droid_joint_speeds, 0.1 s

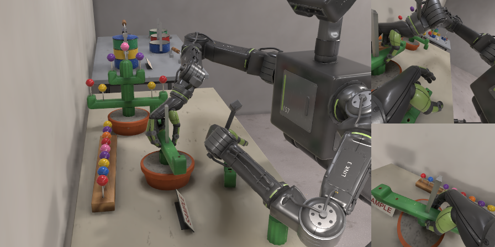R joints 102 54 -102 126 58 -59 95, 464 -116 118, 4 37 -93, 100 -7 1, 30, tips 15 22 124, 23 67 125, 6 68 125, -10 43 57, -22 42 51. L joints 53 31 -60 113 113 -62 20, 266 -53 128, -80 -35 -49, -40 92 0, 58, tips 15 -10 124, 24 -83 125, 7 -83 125, -10 -40 66, -22 -39 60. Torso joints 284. Base. Camera 755 917 640, -30 -87 -40, -95 32 0

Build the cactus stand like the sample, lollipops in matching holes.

[-0.02, -0.03, 0.01, 0.06, -0.11, -0.14, 0.24, 0.84, 0.000, 0.000, 0.000, 0.000, 0.000, 0.000, 0.000, 0.000, 0.000, 0.000, 0.000, 0.000, 0.000, 0.000, 0.000, 0.00, 0.00, 0.00, 0.00, 0.00, 0.00, 0.00, 0.40, 0.000, 0.000, 0.000, 0.000, 0.000, 0.000, 0.000, 0.000, 0.000, 0.000, 0.000, 0.000, 0.000, 0.000, 0.000, 0.000, 0.000, 0.000, 0.00]
